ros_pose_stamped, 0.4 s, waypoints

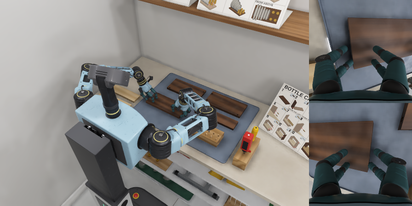R 543 -16 37, 12 30 -95, 5 -95 -30, 57, tips 19 -36 131, 19 37 131, -19 26 130, -19 -35 131. L 542 218 36, 12 -30 -95, -5 -95 30, 56, tips 19 36 131, 19 -37 131, -19 -25 130, -19 36 131. Base. Camera -424 -671 1291, 53 47 -71, 60 -79 -8
right_pose: {position: {x: 0.5430, y: -0.0160, z: 0.0366}, orientation: {x: -0.986, y: -0.013, z: -0.063, w: 0.151}}
right_gripper: {position: 0.0570}
right_thumb: {thumb_x: 0.0186, thumb_y: -0.0361, thumb_z: 0.1308}
right_index: {index_x: 0.0186, index_y: 0.0371, index_z: 0.1313}
right_middle: {middle_x: -0.0186, middle_y: 0.0259, middle_z: 0.1299}
right_ring: {ring_x: -0.0186, ring_y: -0.0354, ring_z: 0.1308}
left_pose: {position: {x: 0.5418, y: 0.2179, z: 0.0361}, orientation: {x: 0.986, y: -0.016, z: 0.062, w: 0.152}}
left_gripper: {position: 0.0564}
left_thumb: {thumb_x: 0.0188, thumb_y: 0.0355, thumb_z: 0.1313}
left_index: {index_x: 0.0186, index_y: -0.0371, index_z: 0.1315}
left_middle: {middle_x: -0.0186, middle_y: -0.0247, middle_z: 0.1296}
left_ring: {ring_x: -0.0186, ring_y: 0.0357, ring_z: 0.1309}
base: {forward: 0.0000, left: 0.0000, turn_left: 0.000}

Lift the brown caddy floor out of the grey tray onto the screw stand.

right_pose: {position: {x: 0.5428, y: -0.0224, z: 0.0661}, orientation: {x: -0.986, y: -0.010, z: -0.063, w: 0.156}}
right_gripper: {position: 0.0563}
right_thumb: {thumb_x: 0.0186, thumb_y: -0.0364, thumb_z: 0.1308}
right_index: {index_x: 0.0186, index_y: 0.0367, index_z: 0.1313}
right_middle: {middle_x: -0.0186, middle_y: 0.0108, middle_z: 0.1259}
right_ring: {ring_x: -0.0186, ring_y: -0.0358, ring_z: 0.1309}
left_pose: {position: {x: 0.5421, y: 0.2232, z: 0.0652}, orientation: {x: 0.986, y: -0.012, z: 0.061, w: 0.157}}
left_gripper: {position: 0.0561}
left_thumb: {thumb_x: 0.0188, thumb_y: 0.0357, thumb_z: 0.1313}
left_index: {index_x: 0.0186, index_y: -0.0363, index_z: 0.1315}
left_middle: {middle_x: -0.0186, middle_y: -0.0125, middle_z: 0.1265}
left_ring: {ring_x: -0.0186, ring_y: 0.0358, ring_z: 0.1309}
base: {forward: -0.0001, left: -0.0001, turn_left: 0.000}
